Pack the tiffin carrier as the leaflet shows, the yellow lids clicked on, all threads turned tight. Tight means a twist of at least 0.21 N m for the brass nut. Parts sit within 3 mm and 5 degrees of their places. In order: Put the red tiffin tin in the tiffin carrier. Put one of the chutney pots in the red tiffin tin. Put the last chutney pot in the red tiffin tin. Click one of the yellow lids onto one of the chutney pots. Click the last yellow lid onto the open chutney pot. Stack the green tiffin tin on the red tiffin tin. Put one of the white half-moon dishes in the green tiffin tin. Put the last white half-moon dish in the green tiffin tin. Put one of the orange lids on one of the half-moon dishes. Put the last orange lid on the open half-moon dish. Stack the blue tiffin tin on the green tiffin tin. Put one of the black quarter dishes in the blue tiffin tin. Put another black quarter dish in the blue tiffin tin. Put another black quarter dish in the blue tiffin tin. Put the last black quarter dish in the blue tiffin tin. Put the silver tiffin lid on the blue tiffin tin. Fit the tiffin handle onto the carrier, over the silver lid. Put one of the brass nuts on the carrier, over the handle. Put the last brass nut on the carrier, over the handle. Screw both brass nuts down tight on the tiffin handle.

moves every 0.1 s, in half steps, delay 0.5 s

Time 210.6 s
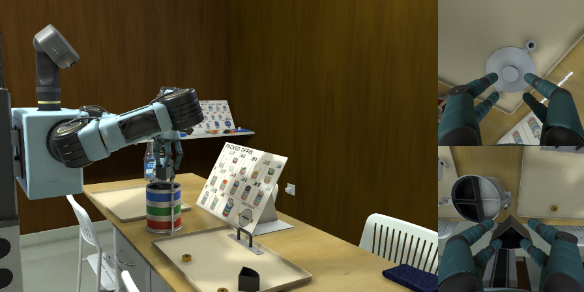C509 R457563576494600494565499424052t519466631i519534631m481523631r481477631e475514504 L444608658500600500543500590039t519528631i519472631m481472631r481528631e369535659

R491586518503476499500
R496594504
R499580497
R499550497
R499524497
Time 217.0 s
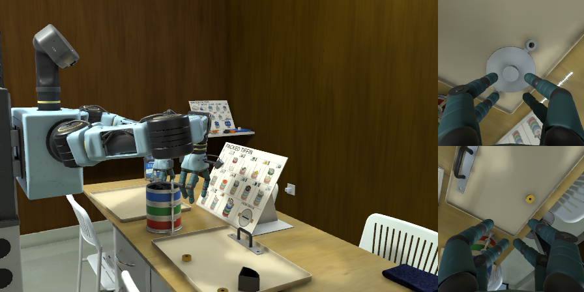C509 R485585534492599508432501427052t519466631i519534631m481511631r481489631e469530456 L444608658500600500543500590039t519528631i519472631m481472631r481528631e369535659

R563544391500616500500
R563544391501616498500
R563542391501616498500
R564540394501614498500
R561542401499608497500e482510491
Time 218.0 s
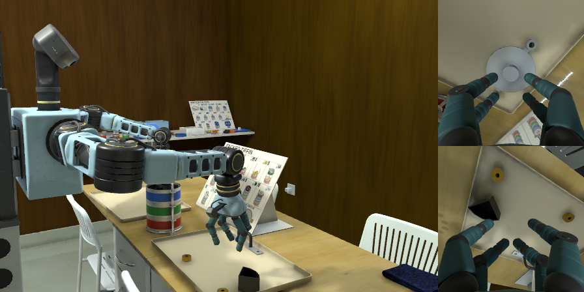C509 R512603490509599510433499574052t519466631i519534631m481511631r481489631e449539435 L444608658500600500543500590039t519528631i519472631m481472631r481528631e369535659

hold
hold
hold
hold
R496498503
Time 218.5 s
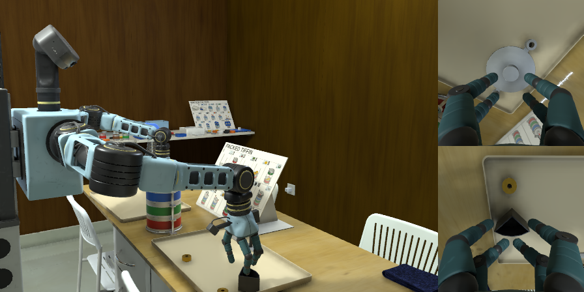C509 R517609483512599507452500588052t519466631i519534631m481511631r481489631e449540435 L444608658500600500543500590039t519528631i519472631m481472631r481528631e369536659

hold
R496498503
R496498503500502500500
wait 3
R498500499t500512500i500488500m500504500r500496500
hold
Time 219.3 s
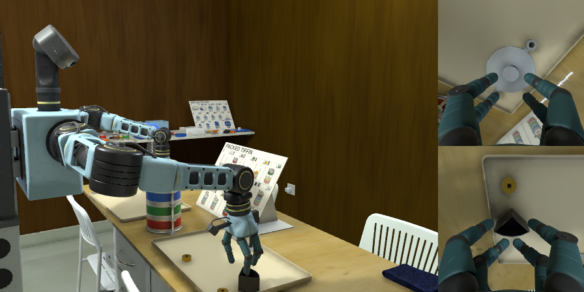C509 R516609484512599507452500588052t519466631i519534631m481511631r481489631e449540435 L444608658500600500543500590039t519528631i519472631m481472631r481528631e369536659

R498502499t500512500i500488500r500496500
R497502501t500508500i500491500r500498500
R497504501t500505498i500492498m500492497r500508497
Rt500505500i500496500m500501500r500499500
R498504499t500506498i500492497m500494497r500507497
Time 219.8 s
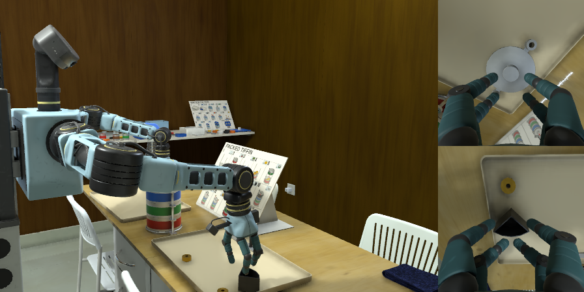C509 R516609484512599507453500588036t519474631i519527631m481513631r481487631e449540435 L444608658500600500543500590039t519528631i519472631m481472631r481528631e369536659

R498506499t500512496i500482493m500484493r500516493
R497516501t500502499i500496499m500497499r500503499
R497528501t500497502i500504503m500508503r500492503
R497536501
R497536501
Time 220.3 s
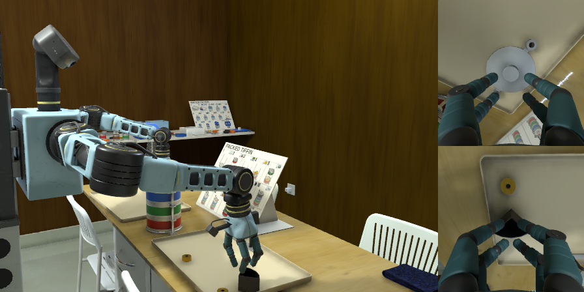C509 R516610484512599507453500588015t519485631i519516630m481512630r481488630e449540436 L444608658500600500543500590039t519528631i519472631m481472631r481528631e369536659

R497524501
hold
hold
R498500499
hold
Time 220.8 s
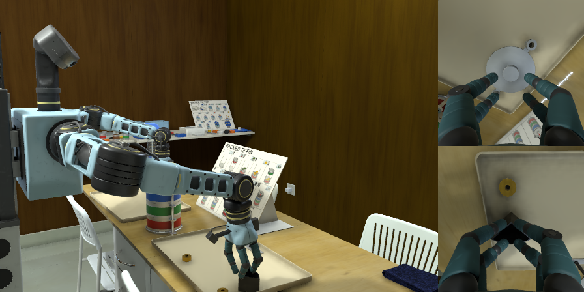C509 R516617484512599507453500588013t519485631i519514631m481514631r481486631e450540436 L444608658500600500543500590039t519528631i519472631m481472631r481528631e369536659

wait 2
Rt500491500i500506500m500507500r500493500
Rt500487501i500507500
Rt500487500i500507500m500507500r500493500
Rt500488500i500508500m500506500r500493500
Ri500508500r500495500
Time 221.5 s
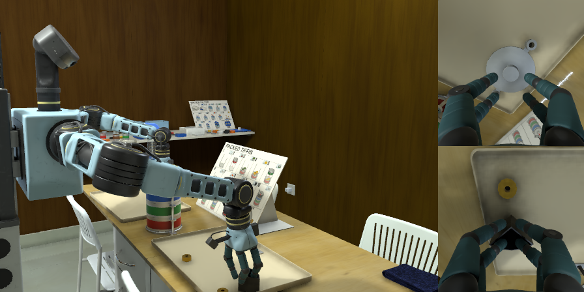C509 R516618484512599507453500588013t519485631i519515631m481515631r481485631e451540437 L444608658500600500543500590039t519528631i519472631m481472631r481528631e369536659

Ri500508500m500508500r500492500
Ri500508500m500509500r500491500
Ri500507500m500510501r500490501
Rm500512502r500488502
hold
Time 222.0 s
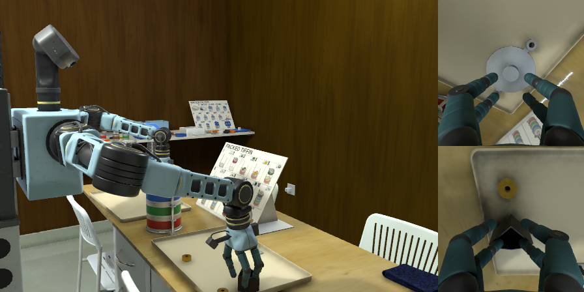C509 R516618484512599507453500588041t519468631i519525631m481521631r481478631e451540437 L444608658500600500543500590039t519528631i519472631m481472631r481528631e369536659

hold
R497476501
R496456504500496500500
R488442519500474500500
R480444535500450500500
R471452550500428500500
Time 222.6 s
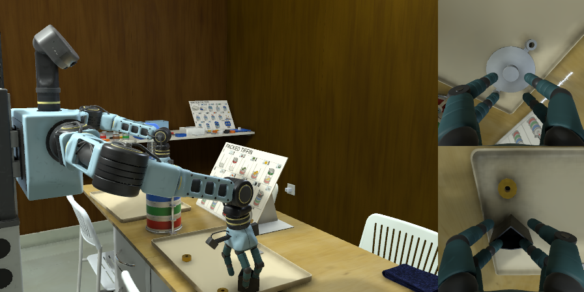C509 R516618484512599507453500588052t519466631i519534631m481522630r481478630e451540437 L444608658500600500543500590039t519528631i519472631m481472631r481528631e369536659

R467458557497414501500
R464464563497408501500
R465466565499406502500
R465466565499406502500
R463466564499406502500
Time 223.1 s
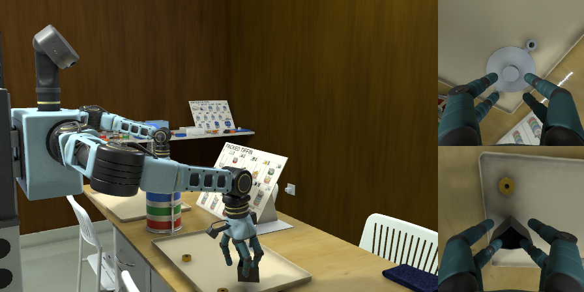C509 R514608489510599509434500575052t519466631i519534631m481523630r481477630e450540436 L444608658500600500543500590039t519528631i519472631m481472631r481528631e369536659

R463466564500406500500
R463466564500406500500
R463466564500406500500
R465466565498406499500
R465466565498406499500
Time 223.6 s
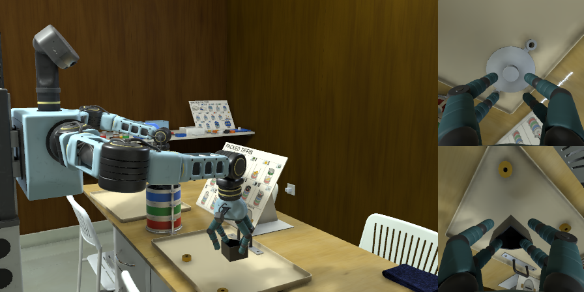C509 R507601502502599512402500518052t519466631i519534631m481523630r481477630e454538439 L444608658500600500543500590039t519528631i519472631m481472631r481528631e369536659

R465466565498406499500
R463466564500408500500e538462550
R463466564500408500500e538458553
R463464564500408500500e537456556
R463466564498406499500
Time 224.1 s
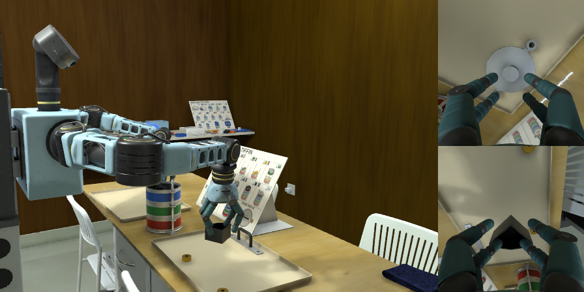C509 R500595514495599511409500459052t519466631i519534631m481523630r481477630e461536445 L444608658500600500543500590039t519528631i519472631m481472631r481528631e369536659

R463466564500406500500
R463466564500406500500
R463466564500406500500
R462466566501406498500
R462466566501406498500e523474570
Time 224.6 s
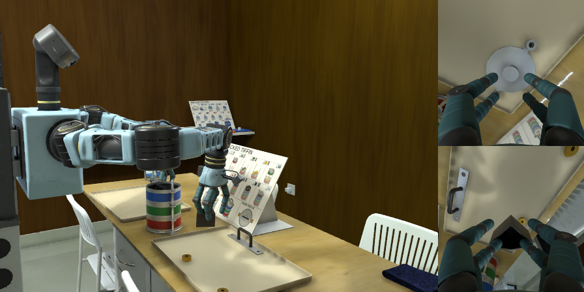C509 R493588528490599505455500411052t519466631i519534631m481523630r481477630e469530456 L444608658500600500543500590039t519528631i519472631m481472631r481528631e369535659

R463466564501408498500e519474570
R463466564501408498500e516476571
R462466564500406500500e513480572
R462466564502406501500e511482572
R462466564502406501500e507482571
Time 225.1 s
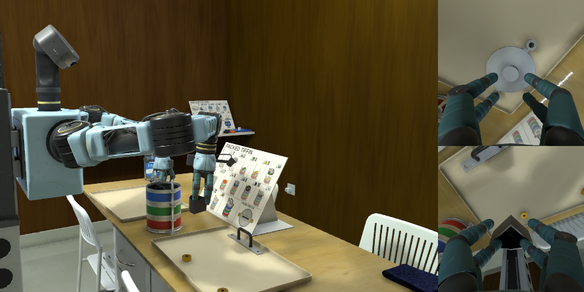C509 R486581541490599497521499402052t519466631i519534631m481523630r481477630e475525469 L444608658500600500543500590039t519528631i519472631m481472631r481528631e369535659

R462468564502406501500
R462468564503406499500
R462468562503406499500
R464466563503406499500
R464466563500408500500
